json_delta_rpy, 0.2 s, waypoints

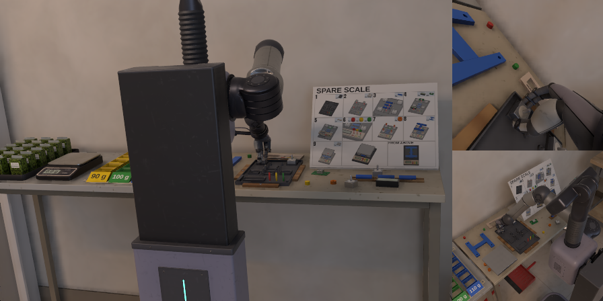R 597 -11 23, 0 0 -100, 100 -4 0, 29, tips 13 17 105, 19 59 106, 5 59 105, -8 37 47. Base. Camera -1205 -491 550, 92 31 -25, 30 -95 -8

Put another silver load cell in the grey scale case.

{"arm": {"position": {"x": -0.9, "y": -3.6, "z": 16.2}, "rotation": {"roll": 0.0, "pitch": 0.1, "yaw": -1.2}, "grip": 0.47, "thumb": {"thumb_x": 0.0, "thumb_y": -6.5, "thumb_z": 0.0}, "index": {"index_x": 0.0, "index_y": 7.0, "index_z": 0.0}, "middle": {"middle_x": 0.0, "middle_y": 8.1, "middle_z": 0.1}, "ring": {"ring_x": 0.0, "ring_y": -0.5, "ring_z": 2.0}}, "base": {"forward": -0.1, "left": -0.1, "turn_left": 0.0}}
